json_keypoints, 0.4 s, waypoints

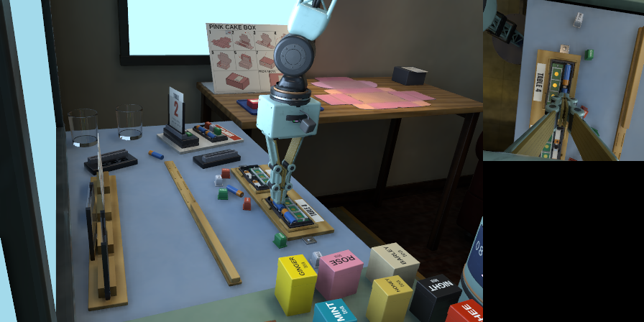R 605 -147 915, 0 0 -100, 94 33 0, 0. Base. Camera 771 754 1402, -7 -91 -41, -100 5 7
{"arm": {"points": [604.9, -147.0, 1034.5, 595.5, -150.3, 914.5, 614.4, -143.7, 914.5]}, "base": [0.0, 0.0, 0.000]}

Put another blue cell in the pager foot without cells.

{"arm": {"points": [633.2, -178.2, 1044.5, 610.2, -180.8, 924.5, 656.9, -175.8, 924.6]}, "base": [-0.1, 0.7, 0.000]}
